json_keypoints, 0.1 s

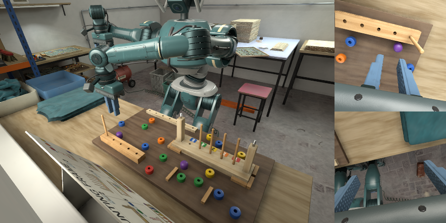R 286 -321 282, 0 0 -100, 0 -100 0, 110. L 512 1 174, -1 0 -100, 1 -100 0, 25. Base. Camera 848 534 530, -66 -53 -52, -61 79 -3
{"right": {"points": [286.3, -320.5, 401.8, 286.2, -255.7, 281.7, 286.2, -385.7, 282.0]}, "left": {"points": [512.9, 0.3, 294.1, 511.8, -21.7, 174.0, 511.5, 22.9, 174.1]}, "base": [0.0, 0.0, 0.000]}

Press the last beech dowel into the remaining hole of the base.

{"right": {"points": [286.2, -320.8, 401.8, 286.1, -255.8, 281.8, 286.0, -385.8, 281.8]}, "left": {"points": [531.5, -39.9, 290.1, 531.5, -62.1, 170.1, 531.3, -17.5, 170.1]}}
